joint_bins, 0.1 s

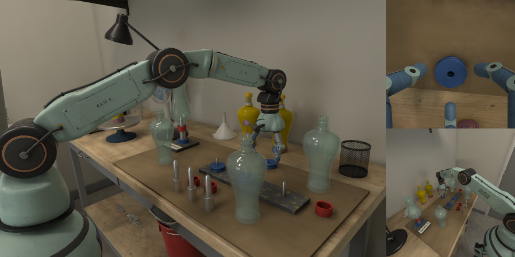R joints 16 55 46 2 72 -84, 639 -188 57, -1 0 -100, 39 92 -1, 71, tips 0 -44 147, 38 22 147, -38 22 147. Torso joints 288. Base. Camera -73 -681 419, 59 75 -29, 77 -63 -7

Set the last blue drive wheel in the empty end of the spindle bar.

128 129 130 128 125 128 106 128 133 128 124 125 128 133 126 128 128 128 128 128
